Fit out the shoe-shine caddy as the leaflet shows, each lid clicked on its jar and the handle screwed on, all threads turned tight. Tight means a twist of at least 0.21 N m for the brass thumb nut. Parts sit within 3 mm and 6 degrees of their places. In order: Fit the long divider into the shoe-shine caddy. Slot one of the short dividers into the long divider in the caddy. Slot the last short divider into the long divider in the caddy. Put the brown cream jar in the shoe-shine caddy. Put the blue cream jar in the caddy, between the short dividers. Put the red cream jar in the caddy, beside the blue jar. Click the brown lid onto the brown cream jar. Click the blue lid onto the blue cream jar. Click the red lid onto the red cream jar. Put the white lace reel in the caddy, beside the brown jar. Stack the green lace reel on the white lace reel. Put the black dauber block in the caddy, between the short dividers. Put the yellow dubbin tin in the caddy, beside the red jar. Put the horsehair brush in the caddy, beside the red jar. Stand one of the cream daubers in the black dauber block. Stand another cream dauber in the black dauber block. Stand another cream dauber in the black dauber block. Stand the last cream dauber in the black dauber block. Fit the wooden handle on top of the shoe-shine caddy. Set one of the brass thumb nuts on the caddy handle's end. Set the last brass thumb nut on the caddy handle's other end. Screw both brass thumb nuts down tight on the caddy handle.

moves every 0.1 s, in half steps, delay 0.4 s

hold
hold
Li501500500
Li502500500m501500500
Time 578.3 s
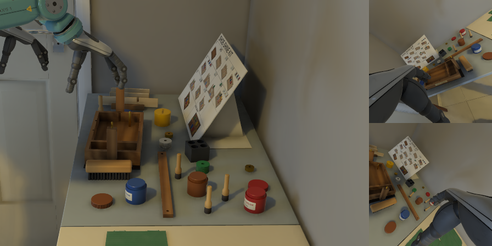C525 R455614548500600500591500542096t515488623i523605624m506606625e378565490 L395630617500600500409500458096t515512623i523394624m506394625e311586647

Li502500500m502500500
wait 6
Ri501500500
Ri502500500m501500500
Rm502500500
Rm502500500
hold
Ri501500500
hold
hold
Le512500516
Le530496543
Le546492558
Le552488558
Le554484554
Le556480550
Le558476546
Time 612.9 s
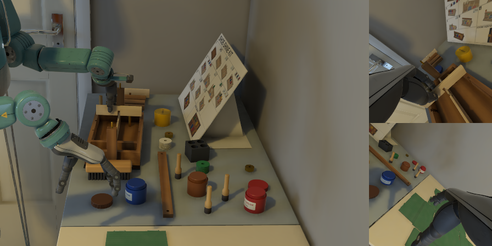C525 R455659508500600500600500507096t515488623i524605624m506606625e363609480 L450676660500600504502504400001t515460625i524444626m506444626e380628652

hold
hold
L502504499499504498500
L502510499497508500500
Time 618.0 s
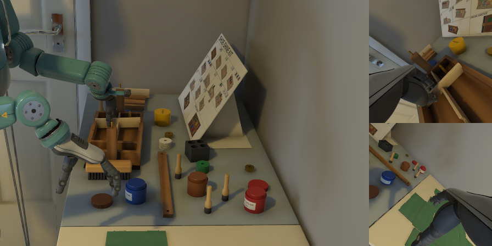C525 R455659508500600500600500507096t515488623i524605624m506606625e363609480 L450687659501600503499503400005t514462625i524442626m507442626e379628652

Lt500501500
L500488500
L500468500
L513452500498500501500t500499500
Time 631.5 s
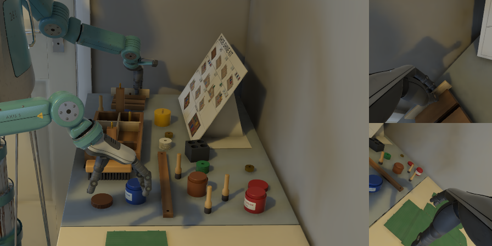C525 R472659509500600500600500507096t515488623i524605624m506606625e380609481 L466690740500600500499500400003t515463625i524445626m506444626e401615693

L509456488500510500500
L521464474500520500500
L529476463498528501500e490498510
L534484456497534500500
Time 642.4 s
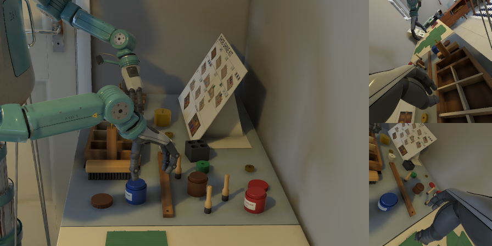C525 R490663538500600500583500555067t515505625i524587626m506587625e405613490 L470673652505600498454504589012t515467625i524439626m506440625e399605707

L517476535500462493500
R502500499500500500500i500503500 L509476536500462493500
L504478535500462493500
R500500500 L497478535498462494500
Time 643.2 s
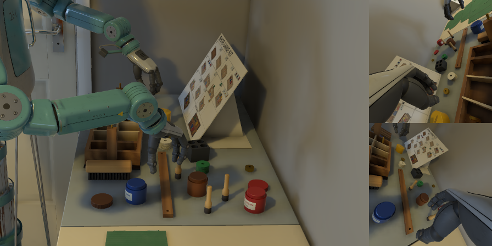C525 R497664549500600500571500570063t515508624i524586625m506586625e417612499 L480663668514599503414510550012t515467625i524439626m506440625e391603711

L467478535497464492500
L458478534497462492500
L453478534496462491500
L447478533496464491500
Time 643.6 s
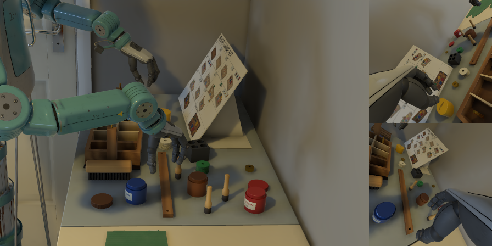C525 R497664549500600500571500570063t515507624i524586625m506586625e417612499 L476657676519598505404517524012t515467625i524439626m506440625e381605712

L440478533494464492500
L435478534494464492500
L434480533497466492500
L444484525498472494500
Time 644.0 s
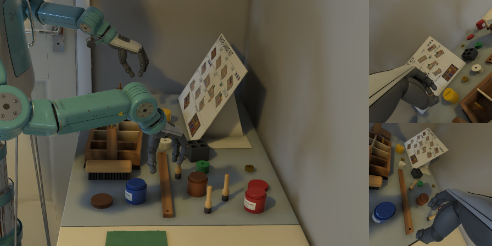C525 R497664549500600500571500570063t515507624i524586625m506586625e417612499 L467652683523597508403523497012t515467625i524439626m506440625e368607710

L458490517498480497500
L479496509499490498500
hold
hold
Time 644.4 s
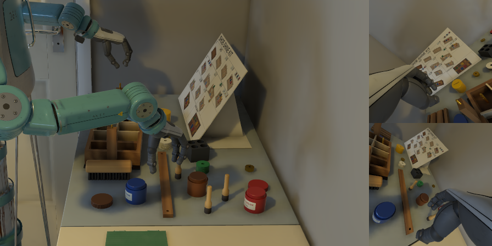C525 R497664549500600500571500570063t515507624i524586625m506586625e417612499 L454647690527596510409529472012t515467625i524439626m506440625e352607706

hold
hold
hold
Le498506494
Le491522472
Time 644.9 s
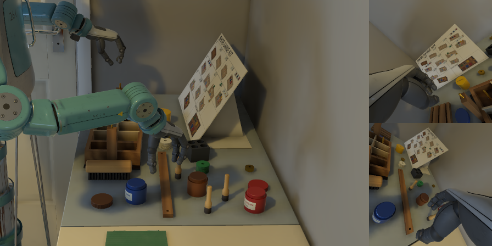C525 R497664549500600500571500570063t515507624i524586625m506586625e417612499 L450646692527595511411530465012t515467625i524439626m506440625e345608703

Le488534451
Le489536443
Le492536440
Le495528451
hold
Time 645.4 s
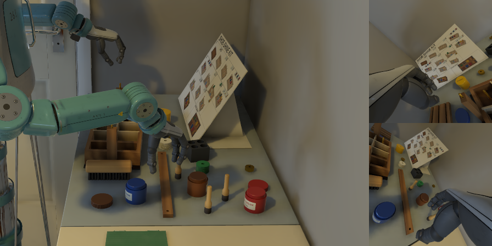C525 R497664549500600500571500570063t515507624i524586625m506586625e417613499 L450646692527596511411529465012t515467625i524439626m506440625e345610700

hold
hold
B502502500
B509510500
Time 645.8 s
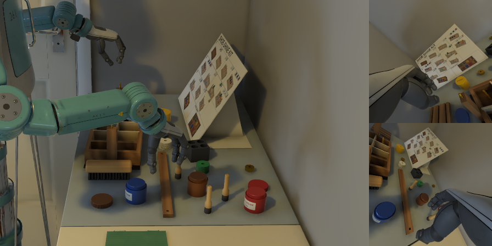C525 R497664549500600500571500570063t515507624i524586625m506586625e417612499 L450646692527596511411530465012t515467625i524439626m506440625e343617689

B520522500
B529532500
B535537500
B536538499
B533535499
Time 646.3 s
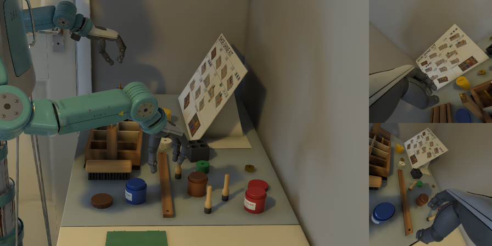C525 R498664550500600500571500570063t515507624i524586625m506586625e418612501 L451646693528595512411530466012t515467625i524439626m506440625e344617690

B525528500
B515517500
hold
hold
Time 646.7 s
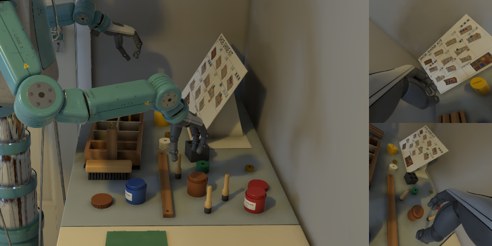C525 R511664567500600500572500570063t515507624i524586625m506586625e431612517 L465647710527596511411530465012t515467625i524439626m506440625e358617706

hold
hold
hold
hold
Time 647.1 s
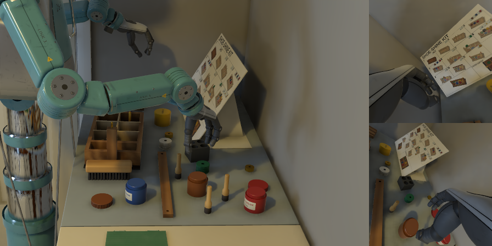C525 R519664576500600499572501570063t515507624i524586625m506586625e439612526 L472647720527596511411529466012t515467625i524439626m506440625e365617716

hold
hold
hold
R500502500 L500502500
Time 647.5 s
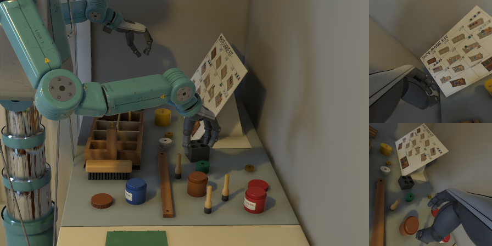C525 R518664575500600500572500570063t515507624i524586625m506586625e438612526 L472647719527596511411530466012t515467625i524439626m506440625e364617715

R500514500e502512499 L500514500e500524477
R500532500e502530496 L500532500e501550459
R500544500e504542495 L500542500e502562456
R500544500e502542493 L502544499e504560462
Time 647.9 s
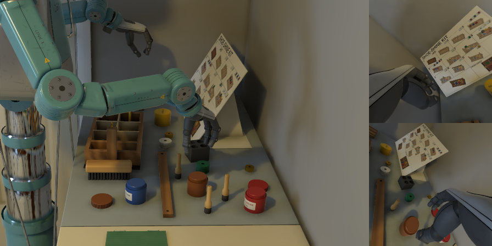C525 R518664575500600500572500570063t515507624i524586625m506586625e438612526 L472646719527596511411530466012t515467625i524439626m506440625e365617715

R500538500e504538492 L500538500e505554466
R500524500e504526495 L500524500e505538471
R500506500 Le504518479
L500500500
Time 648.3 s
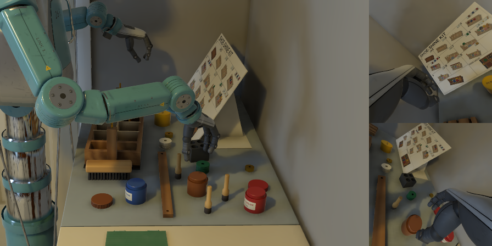C525 R518670575500600500572500570063t515507624i524586625m506586625e438618525 L471652719527596511411529466012t515467625i524439626m506440625e365625708

hold
hold
hold
R501510502 L500500500
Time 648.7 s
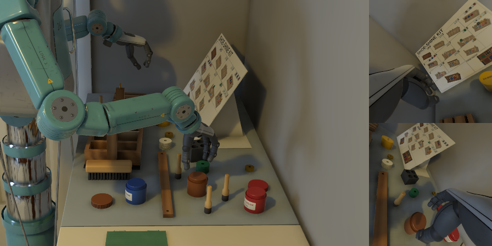C525 R518675575500600500572500570063t515507624i524586625m506586625e439623524 L472658719527596511411530466012t515467625i524439626m506440625e365634702

R504518502
R504520502
R504518502
hold
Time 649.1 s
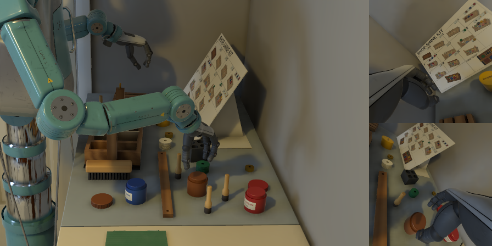C525 R518675575500600500572500570063t515507624i524586625m506586625e439623524 L472658719527596511411530466012t515467625i524439626m506440625e365633702

hold
hold
R500520497
R500540497
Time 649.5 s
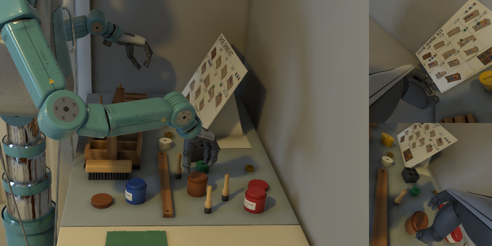C525 R519679576500600500572500570063t515507624i524586625m506586625e439624526 L472658719527596511411530466012t515467625i524439626m506440625e365633702

R499546498
R500538500
R498524501
hold
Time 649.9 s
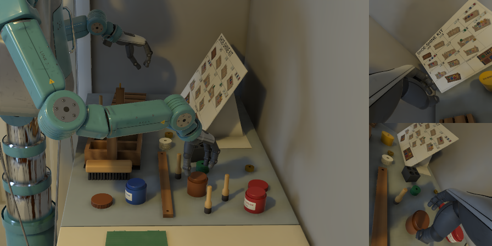C525 R519682575500600500572500570063t515507624i524586625m506586625e439624526 L472658719527596511411530466012t515467625i524439626m506440625e365633702

hold
Rt500505500i500497500m500497500
Rt500507500i500495500m500495500
hold
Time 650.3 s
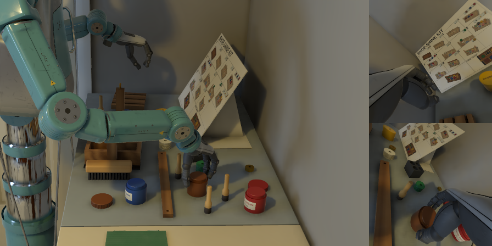C525 R519688575500600500572500570063t515507624i524586625m506586625e439626529 L472658719527596511411530466012t515467625i524439626m506440625e365633702

Rt500505500i500495500m500495500
Rt500504500i500495500m500495500
Rt500502500i500499500m500499500
Rt500510499i500497499m500497499
Rt501517498i499494499m500494499
R500496500t501519497i499492499m500492498
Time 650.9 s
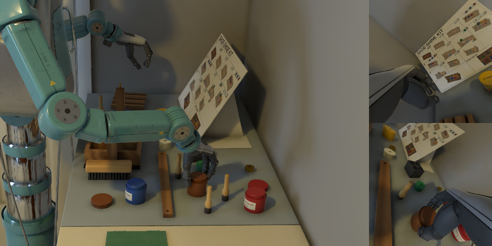C525 R519688575500600500572500570052t515513624i524581626m506581625e439626529 L472658719527596511411530466012t515467625i524439626m506440625e365633702

R498474504502496499500t501519497i499490499m500490498
R491448512502494499500
R479424526500488500500
R469410541501480502500
R462408552501474502500
R455418557500472500500
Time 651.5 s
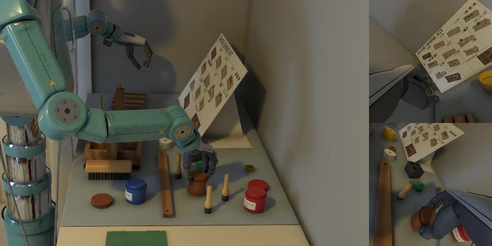C525 R519686576500600500571500571049t515516624i524580625m506580625e439626528 L472658719527596511411530466012t515467625i524439626m506440625e365633702

R448444567500468500500
R443472576500464503500
R439492582500460503500
R438502580500460500500
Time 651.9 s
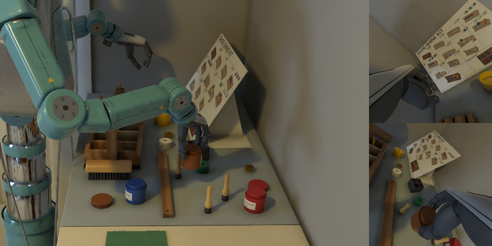C525 R514671582500600501563499578049t515515624i524580625m506580625e440623524 L472658719527596511411530466012t515467625i524439626m506440625e365633702

R436508581500460500500
R436508581501462502500
R438510580501462502500
R438510580503462500500
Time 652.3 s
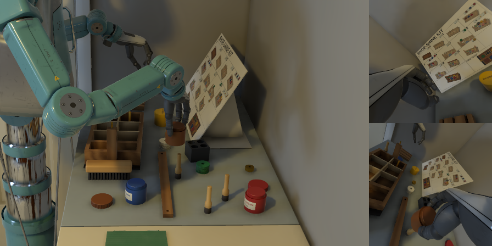C525 R501661599500600500539500592049t515515624i524580625m506580625e443623527 L472658719527596511411530466012t515467625i524439626m506440625e365633702

R438510580500460500500
R439510582500460500500
R439510582500462500500
R438508580501462502500
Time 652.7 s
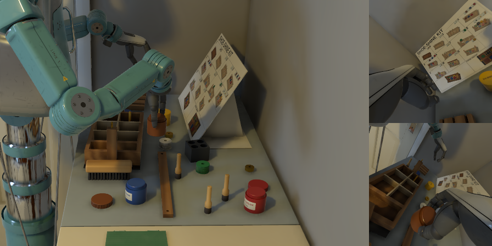C525 R489663614500600500514500599049t515515624i524580625m506580625e445626536 L472658719527596511411530466012t515467625i524439626m506440625e365633702

R438508580501462502500
R438510580500462500500
R438510580502462499500
R439510579502462499500
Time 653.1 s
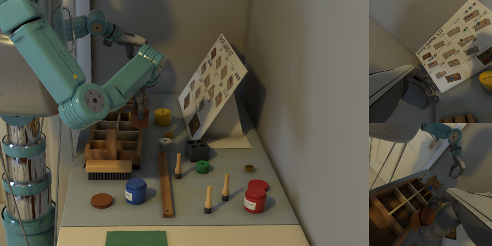C525 R474666634500600500481500598049t515515624i524580625m506580625e448628549 L472658719527596511411530466012t515467625i524439626m506440625e365633702

R439512579500462500500e506484584
R441514575500464500500e516470581
R454518558500472500500e517468562
R471518537501482502500e513474543
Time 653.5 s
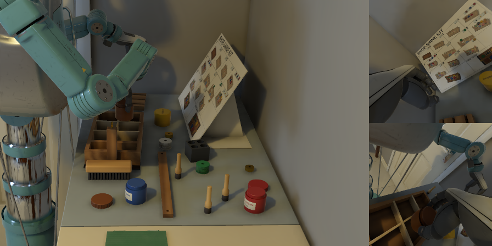C525 R461668651500600500454500589049t515515624i524580625m506580625e450628565 L472658719527596511411530466012t515467625i524439626m506440625e365633702

R486512518503490500500e504486522
Re500496507
R498500501
hold
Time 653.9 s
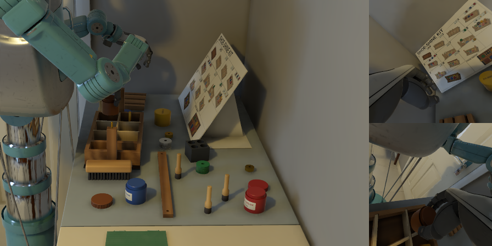C525 R449671666500600500433501574049t515515624i524580625m506580625e453622581 L472658719527596511411530466012t515467625i524439626m506440625e365633702

R500502500
R500522497e503498500
R500544497e504496502
R503552498e504496505
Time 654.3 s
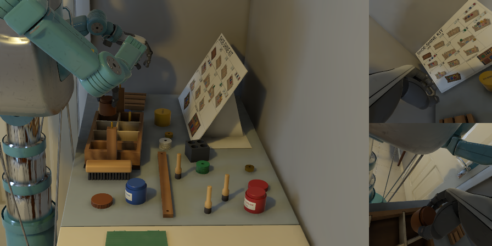C525 R447673669500600501430500571049t515515624i524580625m506580625e453621584 L472658719527596511411530466012t515467625i524439626m506440625e365633702

R502546499e502496509
R502526499t502519497e500498507
R500508500e500500503
hold
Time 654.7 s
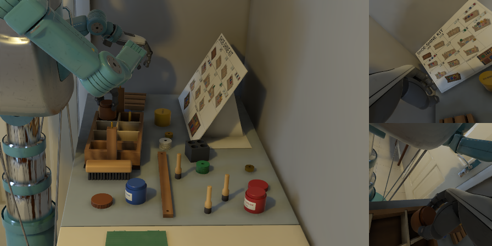C525 R447678668500600501430500571049t515515624i524580625m506580625e454620584 L472658719527596511411530466012t515467625i524439626m506440625e365633702

hold
R499500498t501510499i500495500m500495499
Rt499500500i500501500m500500501
Rt500499500m500501500
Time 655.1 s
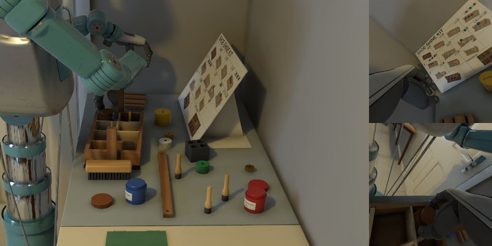C525 R447684668500600501430500571049t515515624i524579625m506580625e454620585 L472658719527596511411530466012t515467625i524439626m506440625e365633702

Rt500499500i500502500m500502500
Ri500502500
hold
R500488500t500495500i500507500m500506500
R500466500t500494500i501509500m500507500
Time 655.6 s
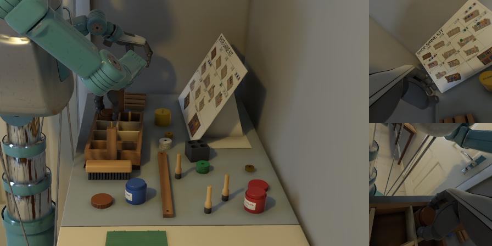C525 R447684668500600501430499571052t515513624i523580625m506581625e454620585 L472658719527596511411530466012t515467625i524439626m506440625e365633702

R512450489i501506500m500504500
R531452469498498501500t500498500i500501500m501500500
R550464447t500501500i500498500m500499500e539476452
R561478431500496500500t500501500e538478441
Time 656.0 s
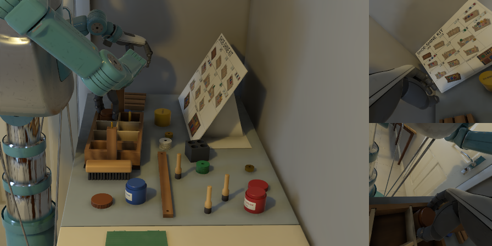C525 R447682668500600501430499571059t515510624i523584625m506584625e454620585 L472658719527596511411530466012t515467625i524439626m506440625e365633702

R564492419500496500500e527484434
R563500414500496500500
R558504411500494500500
R555506408498494501500
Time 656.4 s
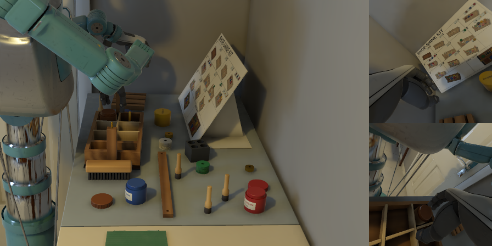C525 R454673660500600500429500570064t515507624i524587625m507586625e460616578 L472658719527596511411530466012t515467625i524439626m506440625e365633702

R548506405498496501500
R544506403498496501500
R538508401499494498500
R534508399499494498500
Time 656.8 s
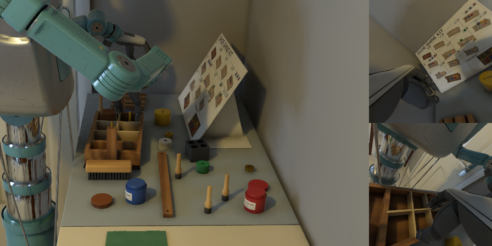C525 R467673641500600501426499568063t515508624i524586625m506586625e464614563 L472658719527596511411530466012t515467625i524439626m506440625e365633702

R525506398498496501500e492484430
R521506396498496501500
R514506393500496500500
R508508396500494500500
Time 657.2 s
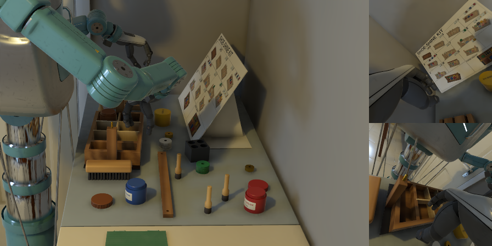C525 R476675620500600500424500565063t515508624i524586625m506586625e464612549 L472658719527596511411530466012t515467625i524439626m506440625e365633702

R503508395
R497510394498496501500
R493510395498496501500
R488510398500494500500e470478445
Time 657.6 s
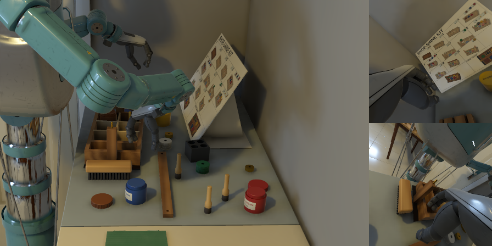C525 R480676598500600501422500563063t515508624i524586625m506586625e461609533 L472658719527596511411530466012t515467625i524439626m506440625e365633702

R487508414
R491504436498498501500
R494502462498498501500
hold
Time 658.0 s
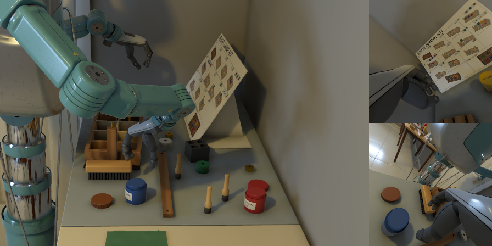C525 R479678575500600500420500560063t515508624i524586625m506586625e454606520 L472658719527596511411530466012t515467625i524439626m506440625e365633702

hold
hold
R502522499
R503542500
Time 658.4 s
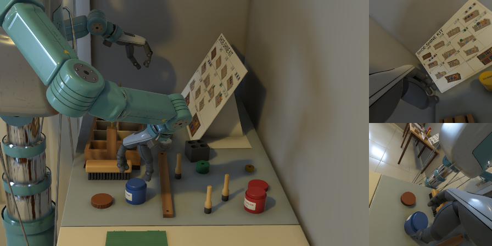C525 R478679563500600500419500558063t515508624i524586625m506586625e450603512 L472658719527596511411530466012t515467625i524439626m506440625e365633702

R501546502
R501538502
R500524500
hold
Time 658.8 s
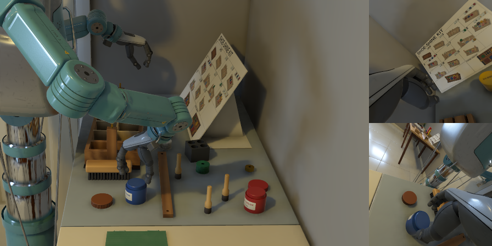C525 R478682563499600500419500558063t515508624i524586625m506586625e450603513 L472658719527596511411530466012t515467625i524439626m506440625e365633702

hold
Rt500503500i500497500m500497500
Rt500505500i500495500m500495500
Ri500495500m500495500
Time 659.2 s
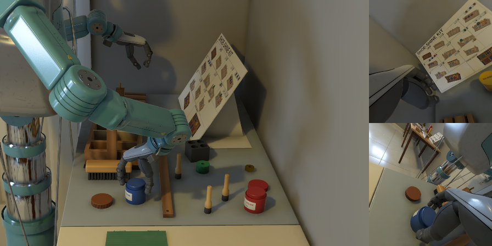C525 R478689563499600500419500558063t515508624i524586625m506586625e450607516 L472658719527596511411530466012t515467625i524439626m506440625e365633702

Rt500504500i500495500m500495500
Rt500504500i500495500m500495500
Rt500499500i500495500m500495500
Rt500503500i500499500m500499500
Rt501511499i499497500m500497499
